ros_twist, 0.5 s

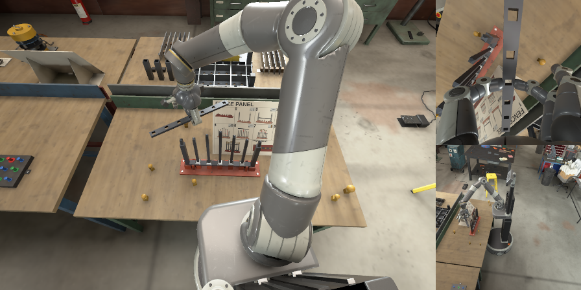R 560 162 312, 2 2 -100, 94 35 3, 17, tips 0 -20 158, 30 94 176, 0 19 161, -30 107 171. Base. Head -10 58. Camera 9 144 957, 52 -9 -85, -17 -98 0

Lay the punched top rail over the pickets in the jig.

twist: {linear: {x: -0.077, y: -0.167, z: 0.092}, angular: {x: -0.02, y: 0.01, z: -0.70}}
gripper: {position: 0.002}
thumb: {thumb_x: 0.000, thumb_y: 0.000, thumb_z: 0.000}
index: {index_x: 0.000, index_y: 0.000, index_z: 0.000}
middle: {middle_x: 0.000, middle_y: 0.000, middle_z: 0.000}
ring: {ring_x: 0.000, ring_y: 0.000, ring_z: 0.000}
cmd_vel: {linear: {x: 0.000, y: 0.000}, angular: {z: 0.000}}
head: {pan: 0.00, tilt: 0.00}
